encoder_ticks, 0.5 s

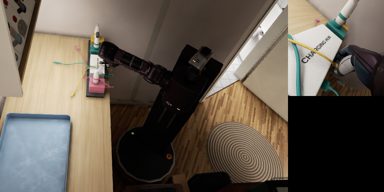R joints -52 130 -75 129 -13 -25 -94, -19 -520 53, 4 -5 -100, -82 -58 0, 12, tips 8 27 104, 20 51 106, 7 52 106, -8 36 47, -18 36 43. Torso joints 669. Base. Camera 1033 5 1290, -63 -13 -77, -47 85 24
1461,3523,1196,3514,1905,1762,983,12,8,27,104,20,51,106,7,52,106,-8,36,47,-18,36,43,669,0,0,2048

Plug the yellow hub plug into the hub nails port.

1457,3529,1208,3502,1909,1771,984,1,15,51,94,18,37,100,5,36,99,-8,36,47,-18,36,43,669,0,0,2048
